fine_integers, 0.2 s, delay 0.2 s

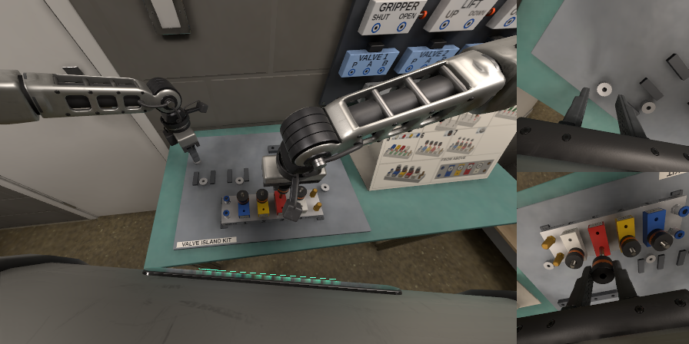R 314 -44 959, 20 3 -98, -15 99 0, 30. L 454 244 884, 0 0 -100, -78 -63 0, 41. Base. Head 4 57. Camera 110 5 1329, 54 4 -84, 7 -100 0
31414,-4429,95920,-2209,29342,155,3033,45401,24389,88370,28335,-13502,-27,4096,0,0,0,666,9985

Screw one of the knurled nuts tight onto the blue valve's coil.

31377,-4435,95819,-2201,29339,160,2035,45454,24241,88187,28338,-13587,10,4096,-11,2,0,665,9982
